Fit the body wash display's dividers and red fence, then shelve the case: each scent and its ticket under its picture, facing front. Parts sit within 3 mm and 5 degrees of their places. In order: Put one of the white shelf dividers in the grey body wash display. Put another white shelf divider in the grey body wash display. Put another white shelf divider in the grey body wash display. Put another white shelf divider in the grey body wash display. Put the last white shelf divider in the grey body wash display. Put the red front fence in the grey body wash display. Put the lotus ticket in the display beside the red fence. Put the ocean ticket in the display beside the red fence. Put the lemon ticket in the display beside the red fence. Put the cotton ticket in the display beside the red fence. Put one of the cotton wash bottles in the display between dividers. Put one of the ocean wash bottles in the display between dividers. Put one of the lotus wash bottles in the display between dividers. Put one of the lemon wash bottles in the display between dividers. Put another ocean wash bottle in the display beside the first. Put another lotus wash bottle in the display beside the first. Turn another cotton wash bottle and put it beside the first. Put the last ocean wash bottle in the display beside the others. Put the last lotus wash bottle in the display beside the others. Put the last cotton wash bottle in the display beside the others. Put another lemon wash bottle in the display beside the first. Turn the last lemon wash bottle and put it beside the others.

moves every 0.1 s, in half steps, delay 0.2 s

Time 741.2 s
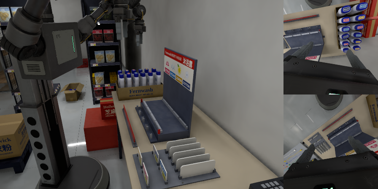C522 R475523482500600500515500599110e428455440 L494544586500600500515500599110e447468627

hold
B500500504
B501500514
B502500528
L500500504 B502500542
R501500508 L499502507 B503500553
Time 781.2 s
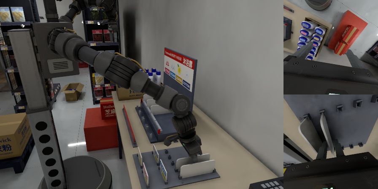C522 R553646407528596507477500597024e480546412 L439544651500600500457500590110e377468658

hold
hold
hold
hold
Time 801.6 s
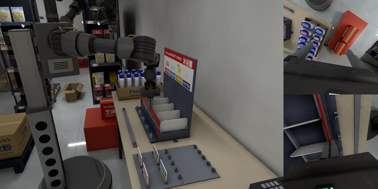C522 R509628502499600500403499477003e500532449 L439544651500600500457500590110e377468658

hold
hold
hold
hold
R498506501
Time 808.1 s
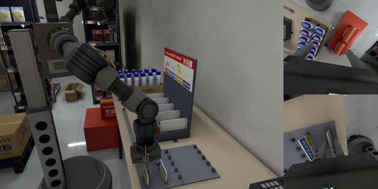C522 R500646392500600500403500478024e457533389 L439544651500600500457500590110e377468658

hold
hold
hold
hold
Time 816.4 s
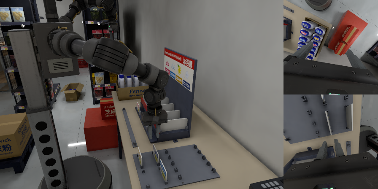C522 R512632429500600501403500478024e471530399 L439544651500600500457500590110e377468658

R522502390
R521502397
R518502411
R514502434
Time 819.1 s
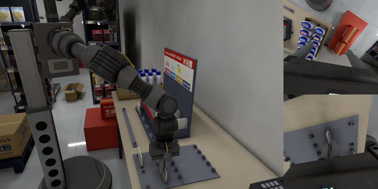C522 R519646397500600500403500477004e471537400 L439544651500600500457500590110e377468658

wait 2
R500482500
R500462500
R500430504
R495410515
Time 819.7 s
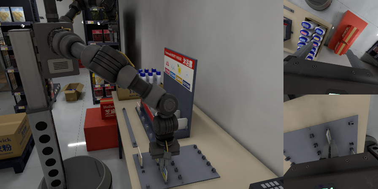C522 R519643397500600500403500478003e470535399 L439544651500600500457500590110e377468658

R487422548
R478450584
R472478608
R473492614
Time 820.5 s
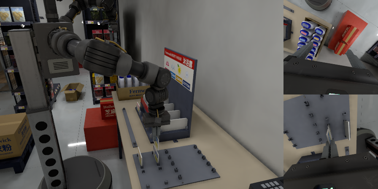C522 R511628429500600500403500478003e469529397 L439544651500600500457500590110e377468658

R471500615
R471500615
R472500617
R473500614e559500577
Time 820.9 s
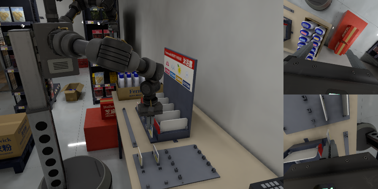C522 R506628453500600500403500478003e478530407 L439544651500600500457500590110e377468658

R472500617e558504585
R472498617e554508592
R471500615e550510598
R474502616e547510606
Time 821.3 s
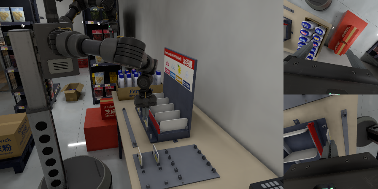C522 R500628476500600500403500478003e490531423 L439544651500600500457500590110e377468658

R475504616e541510608
R478506617e535510613
R488518610
R498530602
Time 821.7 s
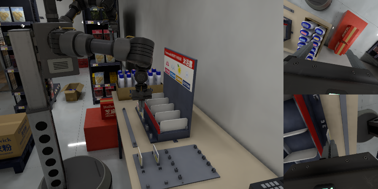C522 R496628500500600500403500478003e499533445 L439544651500600500457500590110e377468658

R505534576
R505526550
R505512524
hold
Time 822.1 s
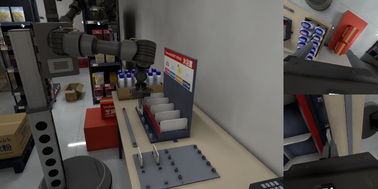C522 R496635517499600500403499478003e501538462 L439545652500600500457500590110e377468658

hold
R499500498
hold
hold
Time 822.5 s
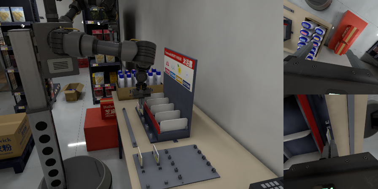C522 R496635517500600500403500478003e501538463 L439544651500600500457500590110e377468658

hold
R499508498
R499516498
R498524501
R500524500
R500528500
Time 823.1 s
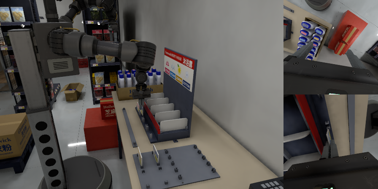C522 R496637517499600500403499478003e501540463 L439544651500600500457500590110e377468658

R500530500
R500528500
R500524500
R500516500
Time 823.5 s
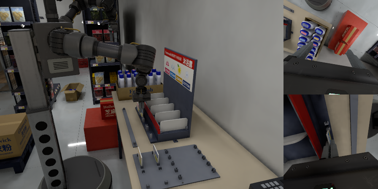C522 R496643517499600500403500478003e500544464 L439544651500600500457500590110e377468658

hold
hold
hold
R500502500500500500513
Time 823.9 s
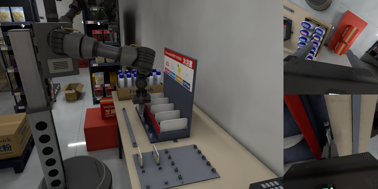C522 R496645517500600500403500478003e500545464 L439544651500600500457500590110e377468658

hold
hold
hold
hold
R500502500
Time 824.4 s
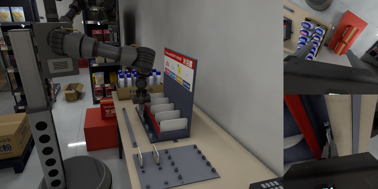C522 R496645517500600500403500478003e500546464 L439544651500600500457500590110e377468658

R500498500
R500484500
R499464498
R500432494e508450488
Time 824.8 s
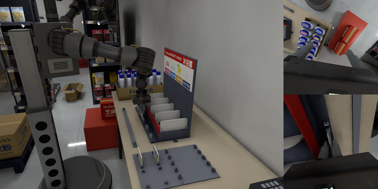C522 R496645517500600500403500478016e500545464 L439544651500600500457500590110e377468658

R499416481500500500508
R500436446
R499470408
R499496384
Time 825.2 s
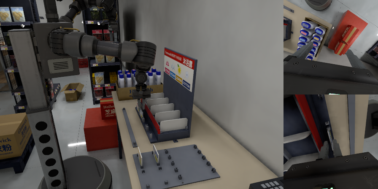C522 R496632515500600501403500477020e501535458 L439544652500600500457500590110e377468658

R500504382
R500506382e464492389
R498506382e457490394
R498504387
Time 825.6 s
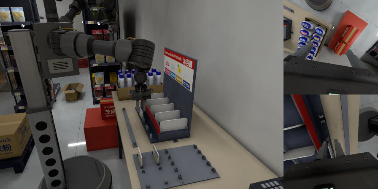C522 R496630492500600501403500477024e495534435 L439544651500600500457500590110e377468658

R499504384
R500504382
R500506382
R500506382
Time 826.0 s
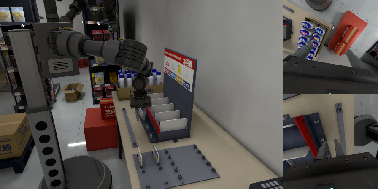C522 R495631469500600501403500477024e484533414 L439544651500600500457500590110e377468658

R499504384
R499504386
R499504386
R499504386
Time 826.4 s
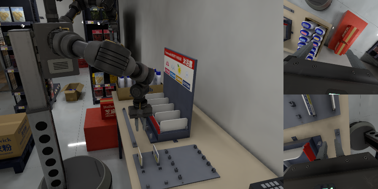C522 R495632442500600501403500477024e468532397 L439544651500600500457500590110e377468658

R501504394
R499504418
R500502446
R501500476
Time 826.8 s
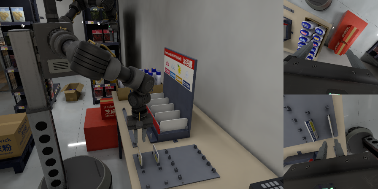C522 R495633423500600501403500477024e456530388 L439544651500600500457500590110e377468658

R501500491
R500500500498500501500
hold
hold
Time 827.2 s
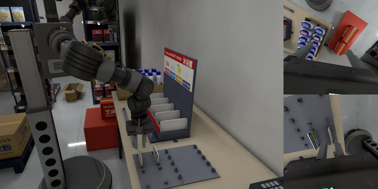C522 R495633418500600501403500477024e454530387 L439544651500600500457500590110e377468658

hold
hold
R500512500
R500528500
R497546499
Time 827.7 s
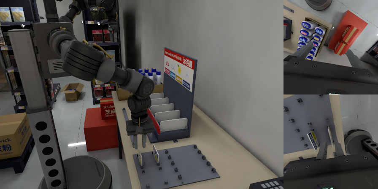C522 R495634418500600500403500478024e455530388 L439544651500600500457500590110e377468658

R499554498
R499550498
R500536500
R499520503
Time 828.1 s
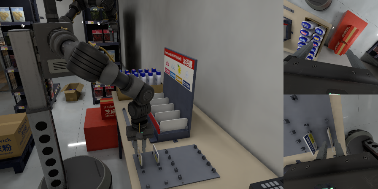C522 R495643418499600500403499477024e459533390 L439544651500600500457500590110e377468658

hold
R500500500
R500498500500500500476
hold
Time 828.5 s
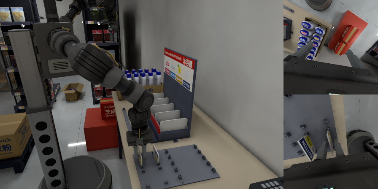C522 R495647418499600500403499478024e460534391 L439544651500600500457500590110e377468658

hold
hold
hold
hold
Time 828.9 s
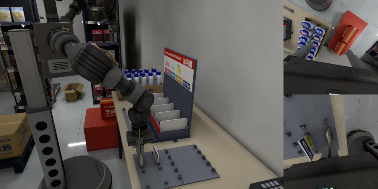C522 R495647418499600500403499478003e460534391 L439544651500600500457500590110e377468658

R500482500
R500460500
R500428506
R499408518
R500422554
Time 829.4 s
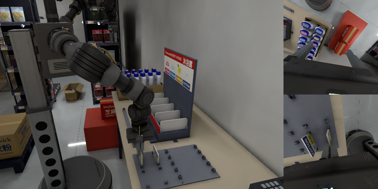C522 R495637419500600500403500478003e457531389 L439544651500600500457500590110e377468658

R500452591
R503480615e567500544
R502494622e582498560
R502500622500500500500
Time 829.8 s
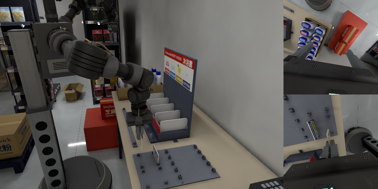C522 R495628434500600500403500478003e462530392 L438544651500600500457500590110e377468658

R499500621
R499500621
R501500620
R504504623e574508604
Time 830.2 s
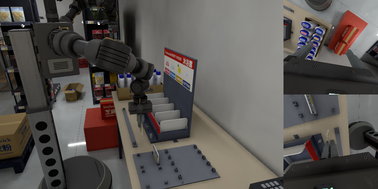C522 R495628458500600500403500478003e479531407 L439544651500600500457500590110e377468658

R508510622e568510611
R518522614e559512608
R526532602
R526530576
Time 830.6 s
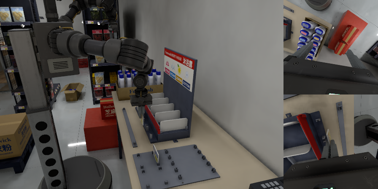C522 R497630482499600500403499478003e493533429 L439545651500600500457500590110e377469658

R520522550
R509512522
R503504507
hold
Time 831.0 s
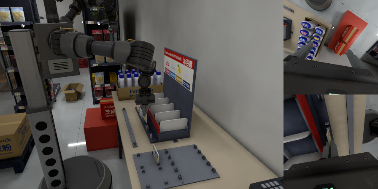C522 R502635494499600500403499478003e497536441 L439544651500600500457500590110e377469658

hold
hold
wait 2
R499508498
R499516498
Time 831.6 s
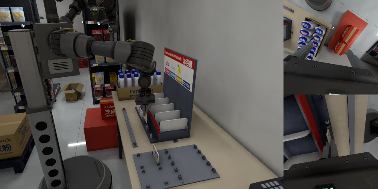C522 R502635494500600500403500478003e497537441 L439544651500600500457500590110e377469658

R499524498
R500526500
R500528500
R500528500
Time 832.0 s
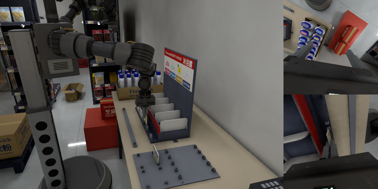C522 R502639494499600500403499478003e497539442 L439544651500600500457500590110e377469658

R500528500
R500524500
R500514500
R500506500
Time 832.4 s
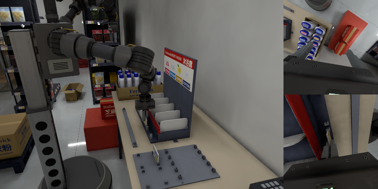C522 R502645494499600500403499478003e497543443 L439544651500600500457500590110e377469658

hold
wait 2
R499502498500500500513
hold
hold
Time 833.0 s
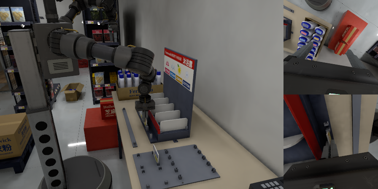C522 R502645494500600500403500478003e497543443 L439544651500600500457500590110e377469658

R500502500
R500492500
R500476500
R501450497
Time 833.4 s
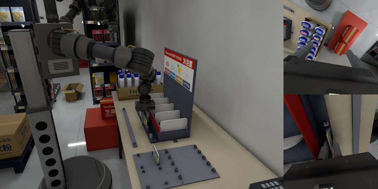C522 R502646494500600500403500478016e497543443 L439544651500600500457500590110e377469658

R502424495e501448482
R505424470500500500508
R509452432
R514484402
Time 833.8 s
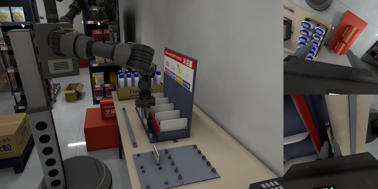C522 R502634493500600500403500478016e497534438 L439544651500600500457500590110e377468658

R519500387
R519506387
R519508387
R519506391
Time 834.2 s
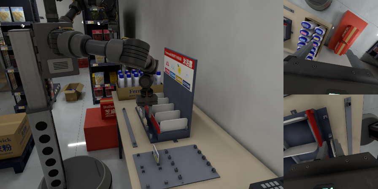C522 R505631473500600500403500478024e488533420 L439544651500600500457500590110e377468658

R518506389e449490432
R517506387e453488441
R520506389
R518506389
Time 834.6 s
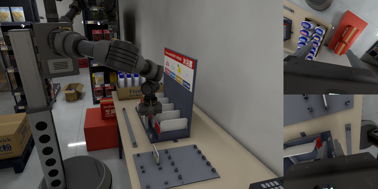C522 R508632451500600500403500478024e478531406 L439544651500600500457500590110e377468658

R518506394
R515504410
R511504435
R507502463
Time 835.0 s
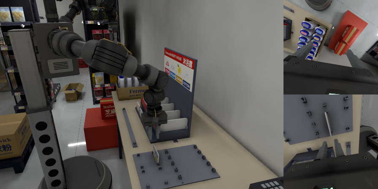C522 R512633429500600500403500478024e470531398 L439544651500600500457500590110e377468658

hold
hold
hold
hold
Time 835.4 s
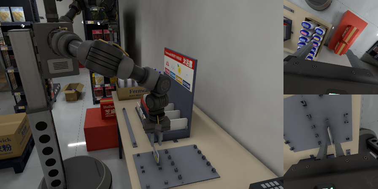C522 R513634422500600500403500478024e468531397 L439544651500600500457500590110e377468658

hold
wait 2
R500512500
R500526500
R499544498
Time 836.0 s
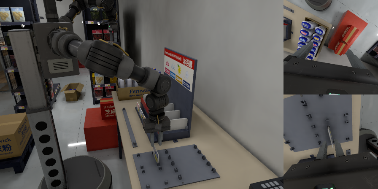C522 R513634422500600500403500478024e469531397 L439544651500600500457500590110e377468658

R498554501
R497550499
R500538500
R500520500
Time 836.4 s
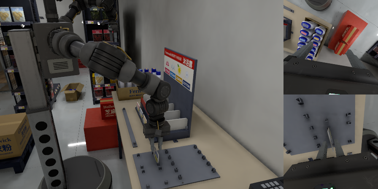C522 R513643422500600500403500478024e471535400 L439544651500600500457500590110e377468658

hold
hold
R500498500500500500476
hold
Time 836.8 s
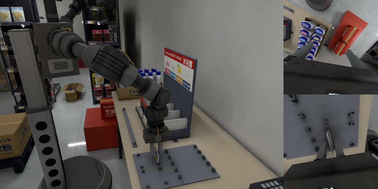C522 R513647422500600500403500478024e472536401 L439544651500600500457500590110e377468658

hold
R500500500
hold
hold
